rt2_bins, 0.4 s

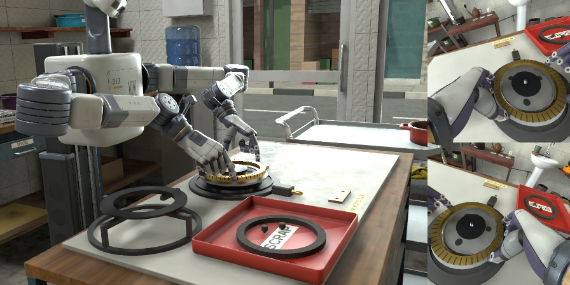R 481 -121 63, 8 39 -92, 98 -21 0, 58, tips 11 -2 124, 11 100 124, 6 44 73, -10 40 65, -21 39 58. L 494 27 63, 1 -40 -92, -100 -3 0, 58, tips 12 2 124, 11 -101 124, 6 -43 73, -10 -40 65, -21 -39 58. Base. Camera 895 -1125 406, -38 90 -23, 92 38 -3

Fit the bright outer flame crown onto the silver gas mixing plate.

0 127 128 124 128 128 128 138 128 128 128 128 128 128 128 128 128 128 128 128 128 128 128 128 128 124 128 128 128 140 128 128 128 128 128 128 128 128 128 128 128 128 128 128 128 128 128 128
